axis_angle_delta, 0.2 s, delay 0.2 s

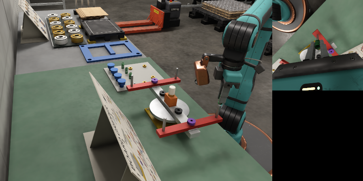R 389 209 177, 0 0 -100, 46 89 0, 16. Base. Camera 942 715 632, -34 -77 -54, -92 38 4

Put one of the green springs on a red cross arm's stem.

position: 0.0 0.1 -4.5; gripper: 1.2
base: 0.0 0.0 0.0
